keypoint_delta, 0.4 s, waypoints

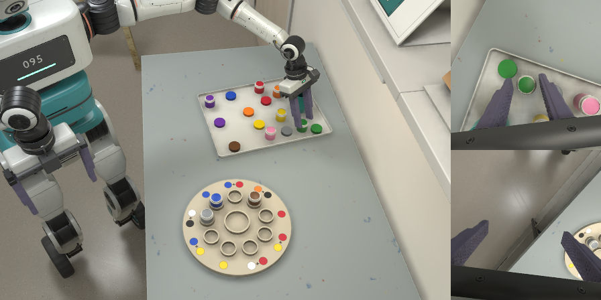R -352 809 539, 0 100 0, 79 0 62, 128. L 267 1069 1000, 23 94 -25, -72 0 -69, 46. Camera 1123, 0 78 63, 100 -1 0

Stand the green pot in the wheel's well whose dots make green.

R500500500500500500500500500 L500516498500500501500500501
